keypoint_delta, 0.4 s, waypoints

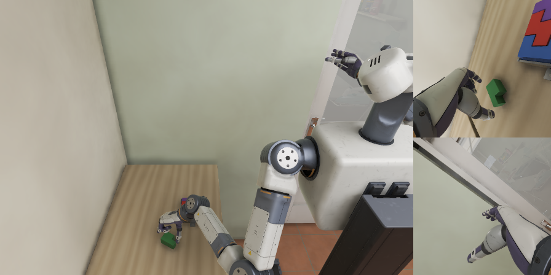R 524 294 1028, -81 -7 58, 58 -2 81, 96, tips 15 -12 123, 21 106 124, 4 106 125, -13 107 122, -28 104 102. L -141 921 606, -19 92 -34, 88 0 -48, 54, tips 15 0 125, 15 -94 125, 6 -43 74, -10 -41 66, -22 -39 59. Camera 984, 1 57 82, 100 -2 0

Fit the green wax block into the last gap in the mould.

R500500500 L499520499498499504506500499t500500500i500500500m500500499r500500500l500500500
